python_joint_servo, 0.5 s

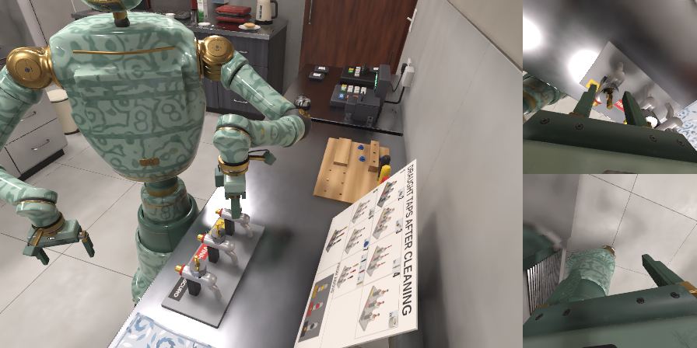R joints 18 47 -45 116 77 -109 84, 327 -250 822, 0 0 -100, 0 -100 0, 110. L joints 57 42 -49 111 126 -145 -165, 433 225 1023, -1 -1 -100, 99 -15 -1, 47. Torso joints 391. Base. Camera 987 142 1561, -76 20 -61, 24 97 2
right.servo_j([0.318, 0.812, -0.780, 2.026, 1.345, -1.909, 1.469])
right.gripper.move(0.110)
left.servo_j([0.999, 0.735, -0.857, 1.945, 2.206, -2.523, -2.887])
left.gripper.move(0.047)
torso.move(0.391)
base.move(0.000, 0.000, 0.000)

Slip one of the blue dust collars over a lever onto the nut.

left.servo_j([1.226, 0.850, -1.018, 1.985, 2.312, -2.397, -2.406])
